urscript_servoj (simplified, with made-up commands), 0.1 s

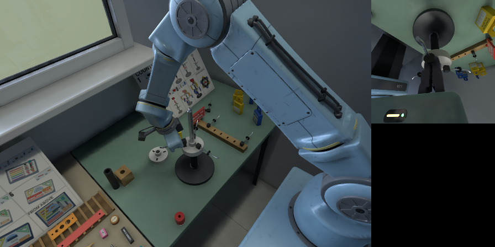R joints -13 44 -3 109 -27 45 129, 519 44 179, -13 -23 -96, 88 -48 -1, 2. Torso joints 573. Base. Camera 126 354 738, 54 -49 -69, -73 -68 -8
servoj([-0.2209, 0.7606, -0.0576, 1.8954, -0.4688, 0.7895, 2.2563])
rq_move(247)
set_torso([0.573])
set_base([0.000, 0.000, 0.0000])

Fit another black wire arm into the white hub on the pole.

servoj([-0.2162, 0.7751, -0.0552, 1.8914, -0.4623, 0.7794, 2.2543])
rq_move(255)
